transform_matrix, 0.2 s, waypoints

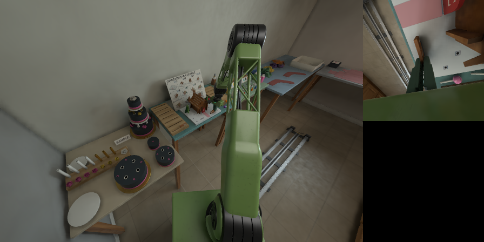R 867 -178 881, 0 0 -100, 85 53 0, 6. Base. Camera 21 189 1633, 70 -5 -71, -7 -100 0
matrix: -0.530 0.848 -0.001 0.867 0.848 0.530 -0.001 -0.178 0.000 -0.001 -1.000 0.881; gripper: 0.006
base: 0.000 0.000 0.000

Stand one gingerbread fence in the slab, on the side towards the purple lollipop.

matrix: -0.530 0.848 0.000 0.867 0.848 0.530 -0.001 -0.178 -0.001 0.000 -1.000 0.881; gripper: 0.020
